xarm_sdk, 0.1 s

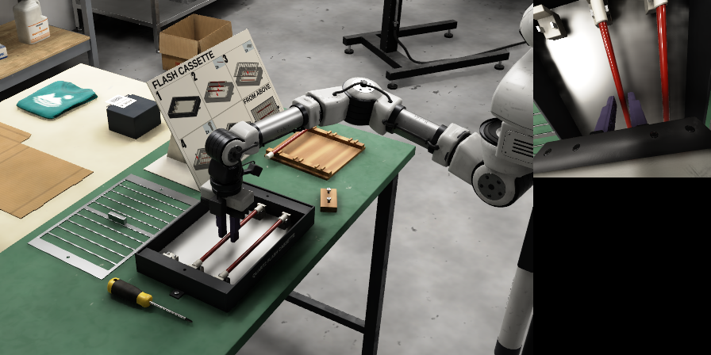R 718 335 36, 0 0 -100, -100 -6 1, 22. Base. Camera -103 1334 1020, 49 -68 -54, -81 -58 0
arm.set_servo_cartesian([717.5, 335.1, 36.3, 179.7, -0.2, -86.5])
arm.set_gripper_position(167)
base.move(0.0, 0.0, 0.0)

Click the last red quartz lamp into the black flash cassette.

arm.set_servo_cartesian([717.3, 333.7, 54.3, 179.7, -0.2, -86.5])
base.move(-0.1, 0.0, 0.0)
